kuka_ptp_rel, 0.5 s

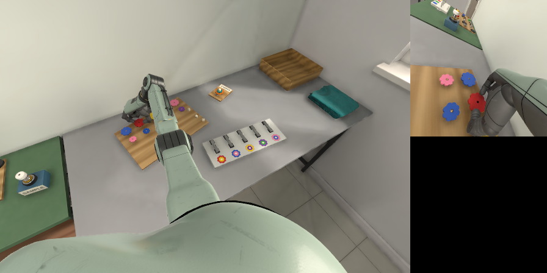R joints -44 52 42 35 -80 -69, 515 585 25, 0 1 -100, -36 93 0, 25, tips 23 25 129, 22 86 131, 8 53 82, -13 49 73. Torso joints 570. Base. Head 24 54. Camera 97 31 740, 54 24 -81, 41 -91 0

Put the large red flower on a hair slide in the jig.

PTP_REL {A1 4.27, A2 -8.26, A3 20.62, A4 -0.79, A5 -9.95, A6 7.71}
GRIP(10.3)
SET_middle({middle_x 0.0, middle_y 0.1, middle_z -5.3})
SET_ring({ring_x 0.0, ring_y 1.9, ring_z -4.1})
